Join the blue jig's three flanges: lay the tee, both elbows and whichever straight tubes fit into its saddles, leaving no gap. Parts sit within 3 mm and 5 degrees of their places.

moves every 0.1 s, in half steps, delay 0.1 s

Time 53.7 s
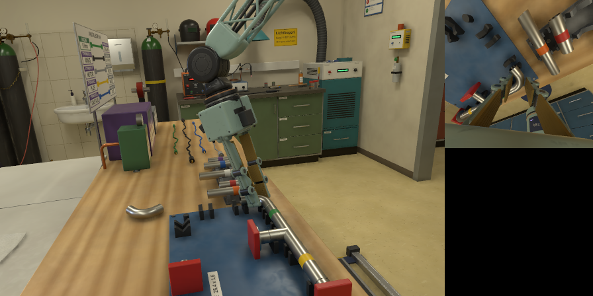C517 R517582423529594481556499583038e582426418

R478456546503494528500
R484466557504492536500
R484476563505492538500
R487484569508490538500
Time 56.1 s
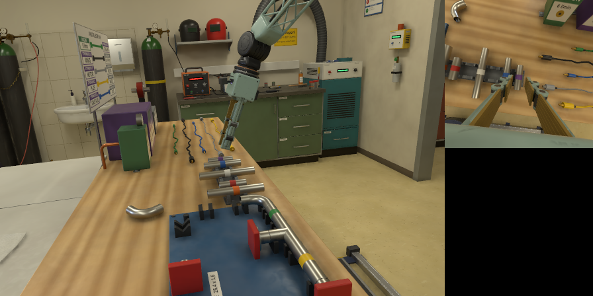C517 R499574513466594494482500598038e604425460

hold
R492520497500500500494
R485540496
R480554496
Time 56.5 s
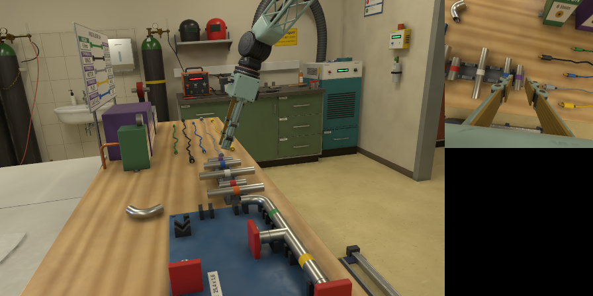C517 R499574513465594494482500598037e603425461

R483546497
R487538497
R488530499
R493520499
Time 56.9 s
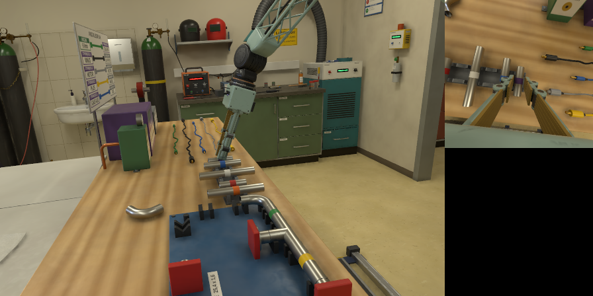C517 R495584512466594494482500598032e598431463

R496510500
R500504500
hold
hold
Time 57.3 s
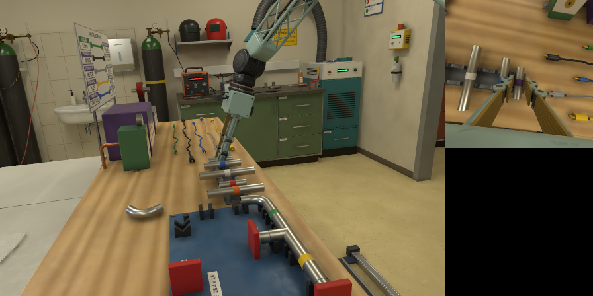C517 R494587512466594494482500598032e596433463

hold
R500500500500500500468
hold
hold
hold
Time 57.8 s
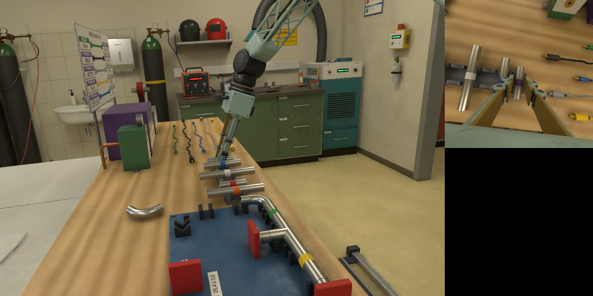C517 R494587512465594494482500598026e596433463

hold
hold
R500494500
R500474500
R500448496
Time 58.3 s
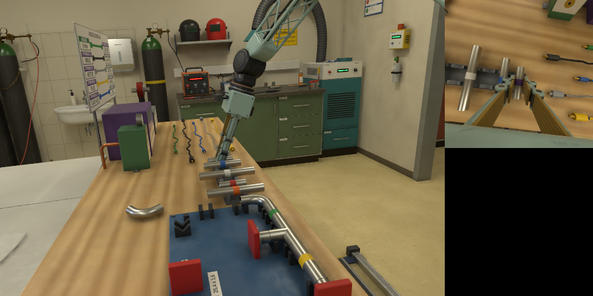C517 R494586512465594494482500598024e597432463

R500434469499500503500
R501436439499502503500
R501452412
R502466401497502499500
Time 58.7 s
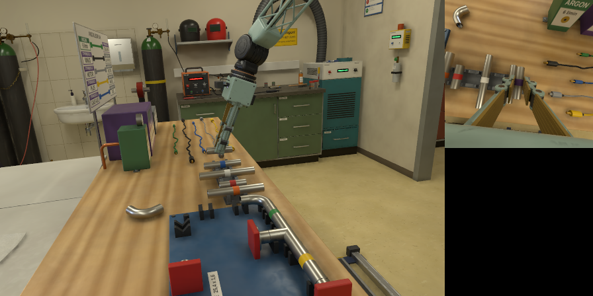C517 R494573501463593495484499599024e602422454

R501482394495500498500
R503486394
R501488393493498499500
R502492392492500497500
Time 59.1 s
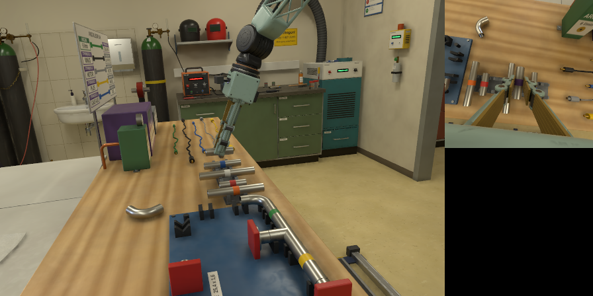C517 R495570483463593494484500599024e604416444

R500494393
R502498392495498498500
R502500392495498498500
R503500394493498499500
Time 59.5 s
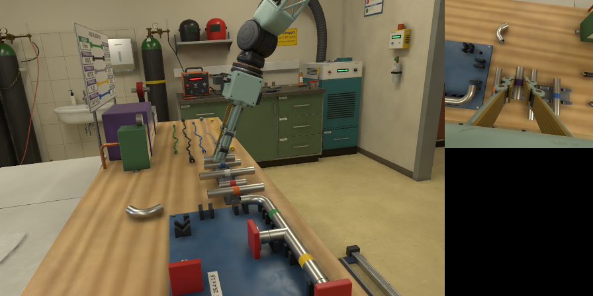C517 R496569457464593491485504599024e605410430

R502502392
R502506392495498498500
R500508393495498498500
R503512398494496496500
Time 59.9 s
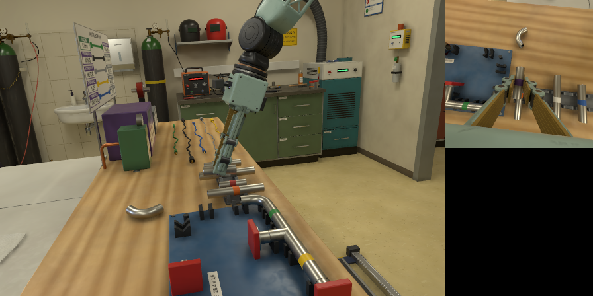C517 R496570435465593489484506599024e605408419

R501516417
R501516439
R501514466495498498500
R500510487
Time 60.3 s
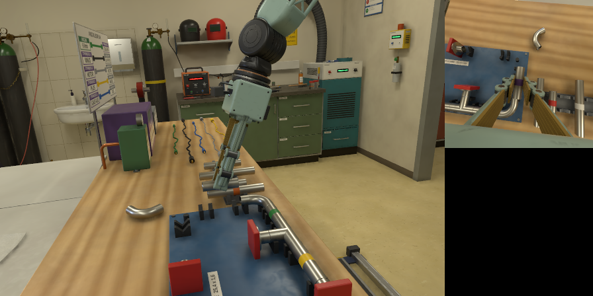C517 R497573422466593487483507598024e603408414

R499506498
hold
R500498500
hold
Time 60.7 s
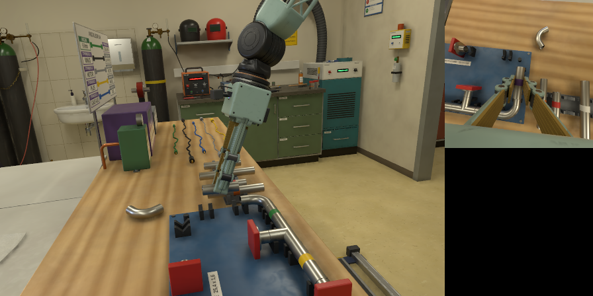C517 R497574421467593485483509598024e602408414

R500502500
R500514500
R503530501
R503540501
R503540501
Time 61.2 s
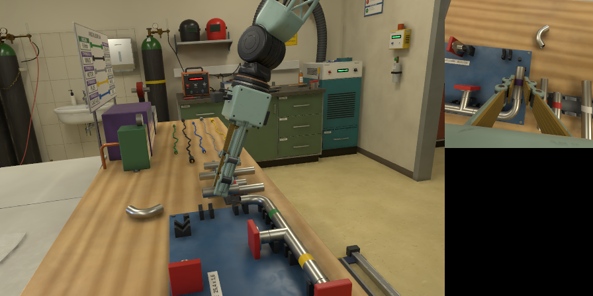C517 R497577421467593485483509598024e600410415

R503532501
R504522500
R504512500
R502508499
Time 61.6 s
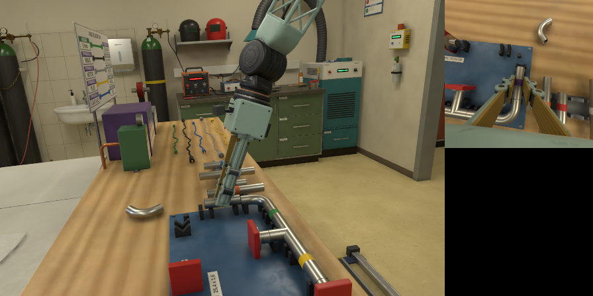C517 R497584421466593485483509598024e596413416

hold
hold
R500502500500500500510
R500502500500500500507
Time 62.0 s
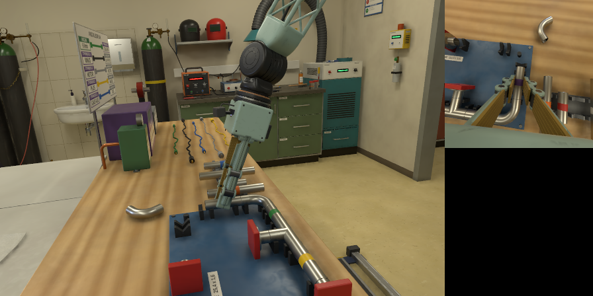C517 R497585422467593485483509598024e596413416

hold
hold
R500496500
R509474505
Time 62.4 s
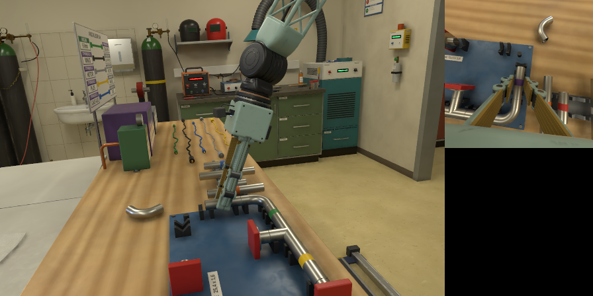C517 R497585421467593485483509598032e596413416

R519452511
R534434532504500503500
R541436556508500503500
R548454579509502500500
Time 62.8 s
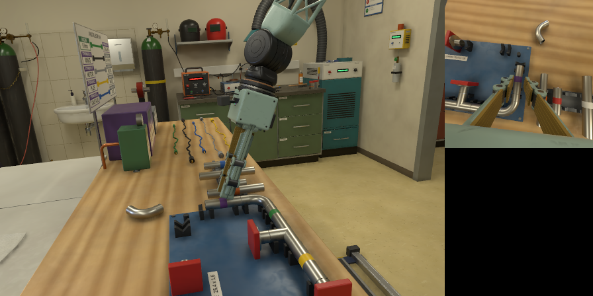C517 R502575426465593487482507598032e607405416

R544478590512500496500
R533504580510500493500
R522514558508500494500
R509518531
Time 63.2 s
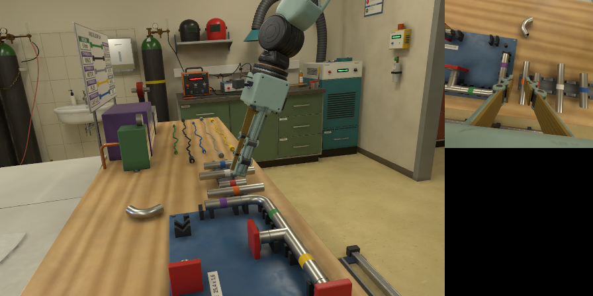C517 R510571441466594492482502598032e612403421

R503514514
R500508504503500496500
hold
hold
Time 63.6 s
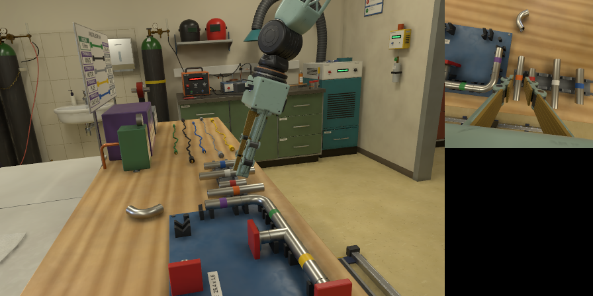C517 R511573445468594494482500598032e611404423

hold
R493522499
R486540498
R481554498
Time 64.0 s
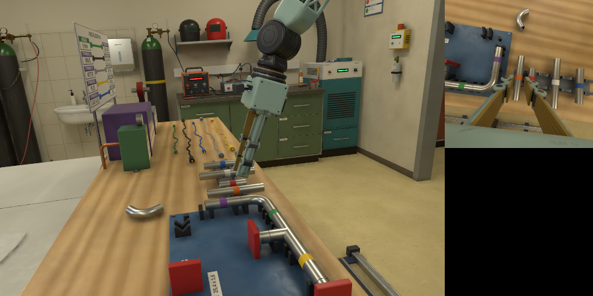C517 R510576445468595494482500598032e607407423

R485546496
R487538497
R489530496
R495518498
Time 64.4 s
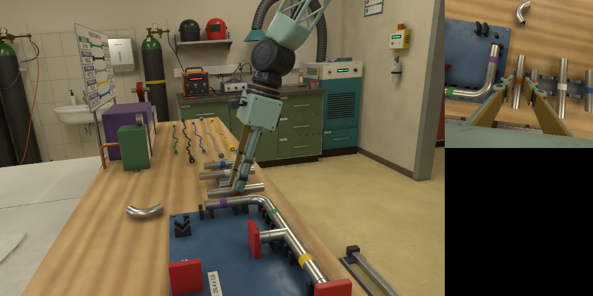C517 R507584444469595494482500598032e602411424

R496510500
R500504500
hold
hold
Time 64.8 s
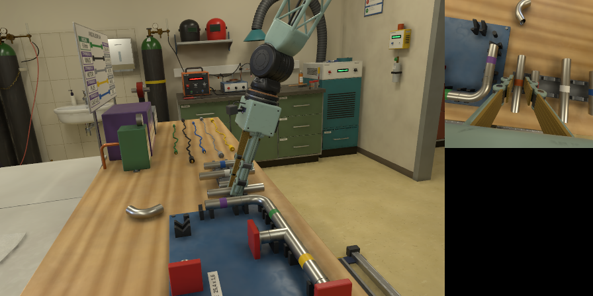C517 R506587444468595494482500598032e599413425

hold
R500500500500500500468
hold
hold
hold
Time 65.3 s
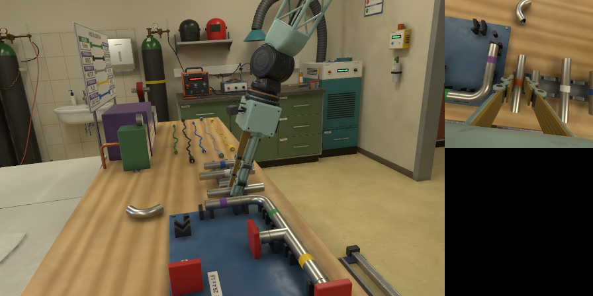C517 R506587444468595495483500598025e600413425

hold
hold
R499496498
R500472500
R498446496500502500500
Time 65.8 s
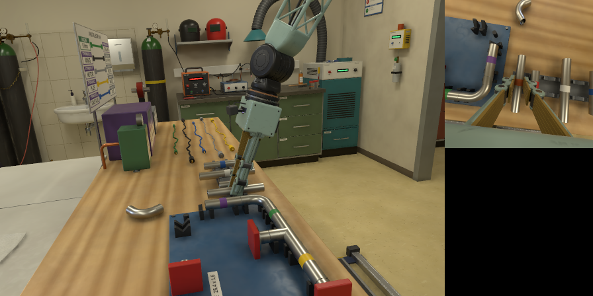C517 R506587444468595494482500598025e601412424

R494432483499512503500
R483440466497524504500
R478458455496530502500
R476472452494532501500
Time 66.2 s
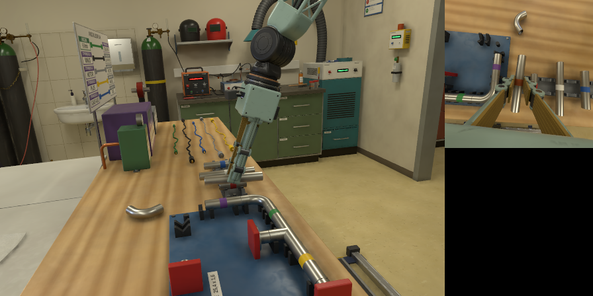C517 R504574440466594497494501600025e607406417

R476484452492532502500
R476486452492532502500
R476488452491532500500
R476492452491532500500
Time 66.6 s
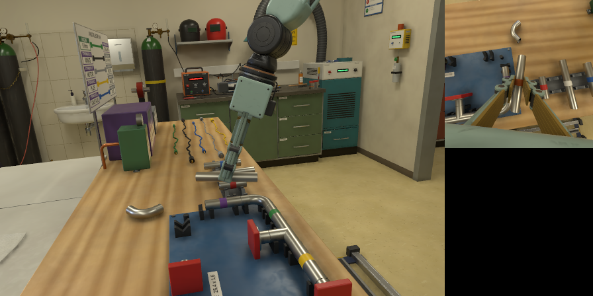C517 R499571430466594500517506598025e606405410

R479492452491532500500
R478494451489532501500
R478494451491532500500
R478496451491534500500
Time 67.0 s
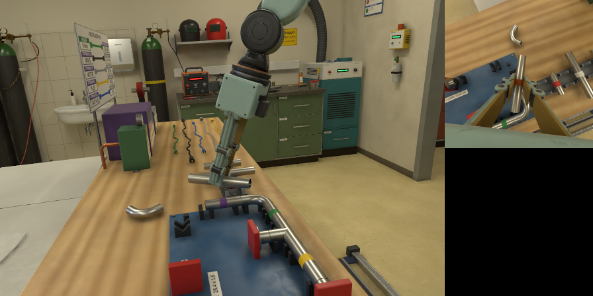C517 R495570420467594502540512591025e604406404

R478496451493534499500
R477498453493534499500
R476498452493534499500
R478500451493534499500
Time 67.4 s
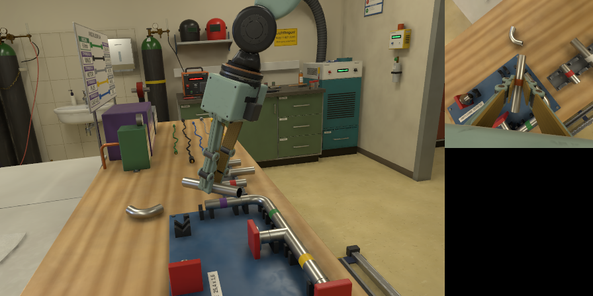C517 R490569410469595506561515578025e601407397

R478502451496534500500
R479502452498534501500
R479500452500534500500
R476502452501536502500
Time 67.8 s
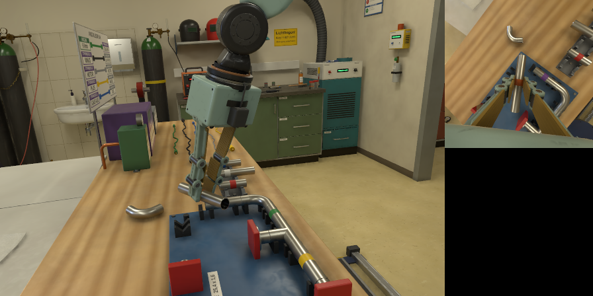C517 R486569400472595511578517560025e597410390

R478506451503536501500
R478508451504536503500
R479508452506538504500
R479512452506536504500
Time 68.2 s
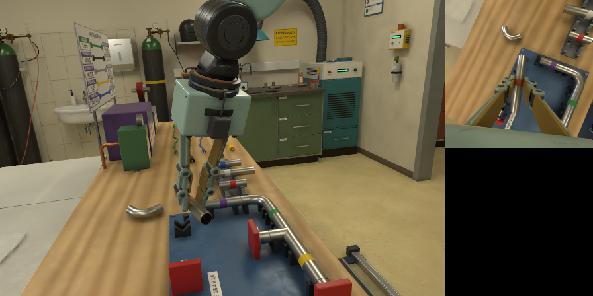C517 R481570390475595519591516537025e591415380

R481512461506530504500
R487512473506522504500
R493512486504512503500
R496508493502506504500
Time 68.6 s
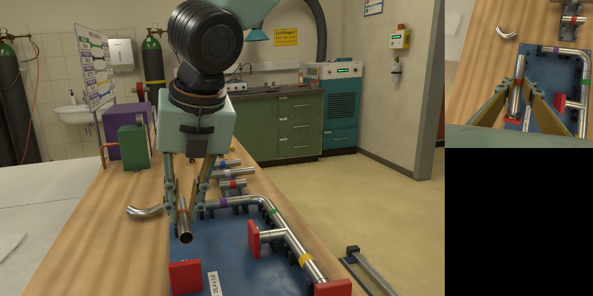C517 R478573383478593528597517519025e586420373

R500504496
R501502497500500500500
hold
hold
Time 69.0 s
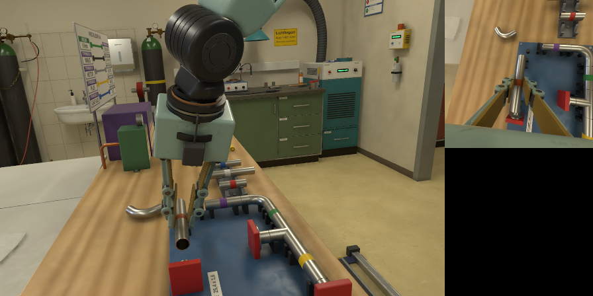C517 R477574382478593529597518517025e586420372

R500514500
R502530499
R500542500
R499538498
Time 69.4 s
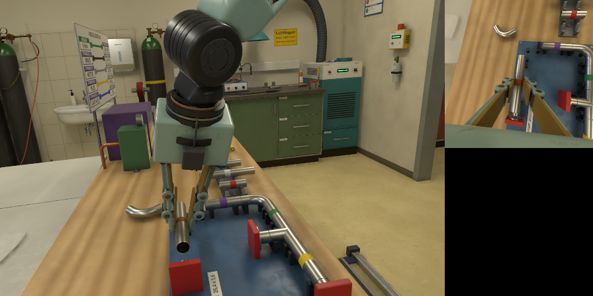C517 R478579382479593529597517517025e583423372

R501530497
R501522497
R501510497
R501506497
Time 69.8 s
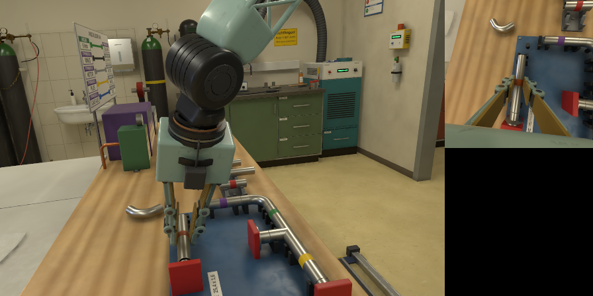C517 R478584381478593529597517517025e581425371

hold
hold
R500502500499500498512
hold
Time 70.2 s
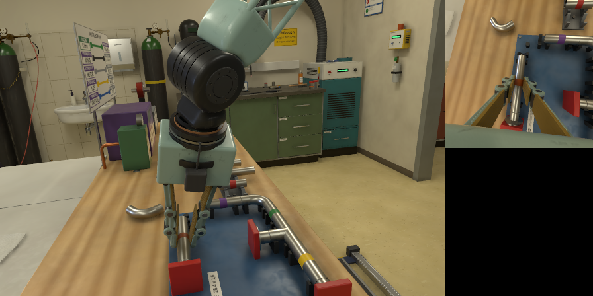C517 R478585381478593529597517517025e581425371

hold
hold
hold
hold
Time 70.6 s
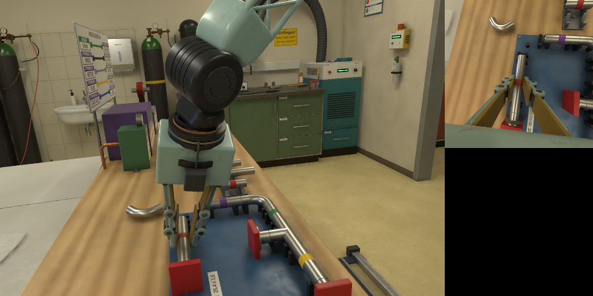C517 R478585381479593529597517517036e581426371

R499496498
R505476493
R510452488500498500500
R505440497498486501500
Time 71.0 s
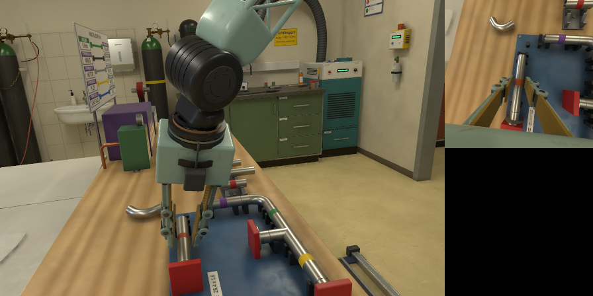C517 R478582380479593529597517517037e584423371

R495450516497474499500
R484468535496466497500
R479480539496462496500
R477488543496462497500
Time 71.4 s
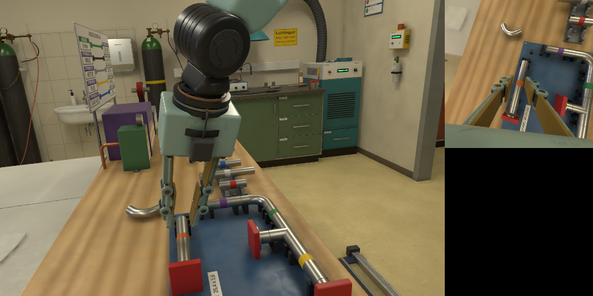C517 R477573384474594523592517535037e588418377

R477490545499462498500
R477492545500462500500
R475496544502462499500
R476496546503464501500
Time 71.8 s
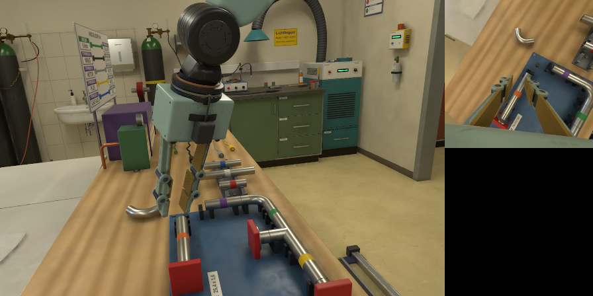C517 R472571392471595516581515556037e588417384

R474500546504464500500
R474500546505464502500
R473500545505462502500
R476502546507462501500
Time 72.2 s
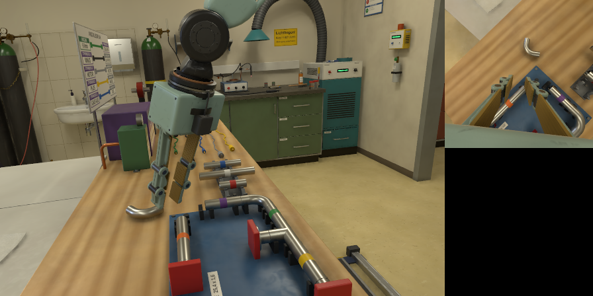C517 R466571402468594510561513578037e586419393

R474502546507464501500
R473504545507464501500
R474506546508464503500
R472510547508464503500
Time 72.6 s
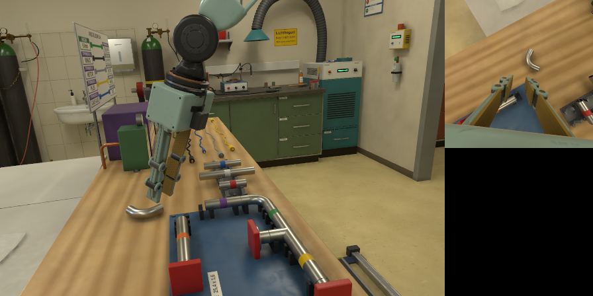C517 R461571411466594506538508592037e583422400

R472510547508464503500
R469514546507464501500
R468516545507464501500
R473520536507470501500
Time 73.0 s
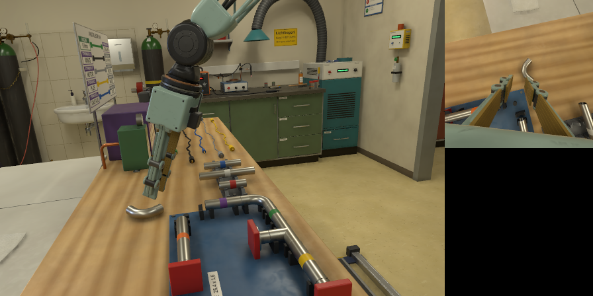C517 R456573420465594502516504599037e580425405

R479520526505478502500
R487516513504488503500
R492512506
hold
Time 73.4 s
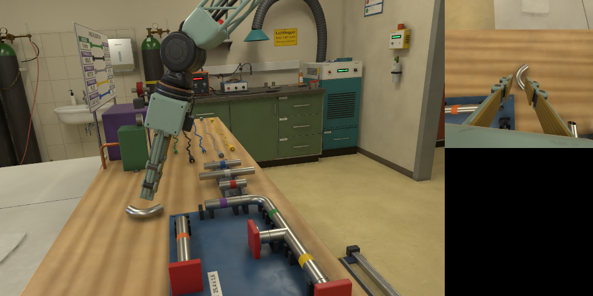C517 R451577426465594500499500600037e576431410

hold
R500500500500500500500
hold
hold
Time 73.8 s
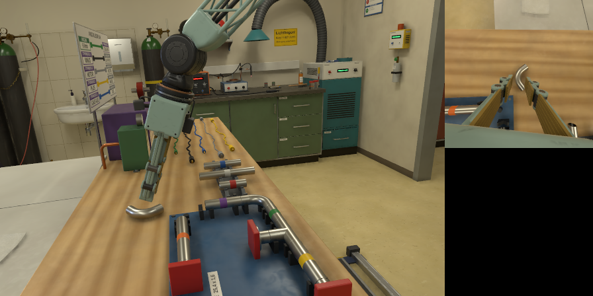C517 R451578426465594500499500600037e576431410

R494520501500500500507
R485540501
R480554501
R482546500
